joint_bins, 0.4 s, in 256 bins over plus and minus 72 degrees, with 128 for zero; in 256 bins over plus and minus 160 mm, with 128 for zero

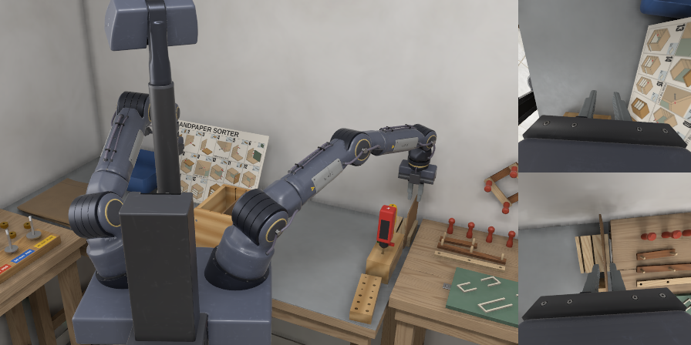R joints 42 58 -24 26 12 75 -29, 490 -704 165, 13 -6 -99, -42 -91 0, 19. L joints -21 63 -27 53 4 69 72, 633 121 176, -1 0 -100, 91 -40 -1, 30. Torso joints 581. Base. Camera -1112 -225 1019, 90 2 -43, 2 -100 0

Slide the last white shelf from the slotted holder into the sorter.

129 132 129 130 128 122 127 43 128 128 128 128 128 128 128 69 128 128 128 128
